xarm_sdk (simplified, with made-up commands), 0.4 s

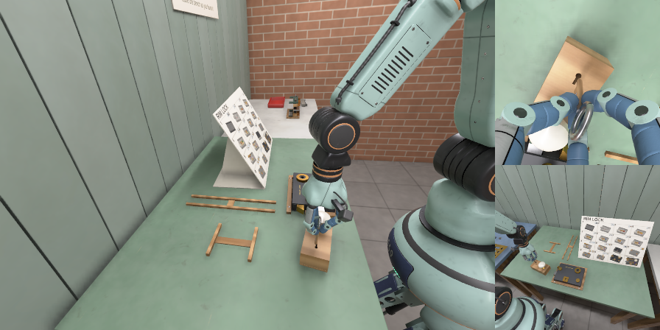R 290 77 116, 0 0 -100, 98 -17 0, 2, tips 0 -7 147, 11 7 146, -6 4 146. Base. Camera 355 498 524, 21 -85 -49, -98 -21 -6
arm.set_servo_cartesian([290.3, 77.2, 116.3, -180.0, -0.3, 80.0])
arm.set_gripper_position(11)
arm.move_thumb(0.0, -7.4, 146.6)
arm.move_index(10.7, 6.6, 146.1)
arm.move_middle(-5.8, 3.8, 145.7)
base.move(0.0, 0.0, 0.0)

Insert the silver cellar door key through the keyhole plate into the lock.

arm.set_servo_cartesian([289.6, 69.7, 148.4, -179.9, -0.2, 77.5])
arm.set_gripper_position(0)
arm.move_thumb(0.0, -1.1, 143.6)
arm.move_index(3.8, 1.6, 142.3)
arm.move_middle(-0.2, -0.2, 142.0)
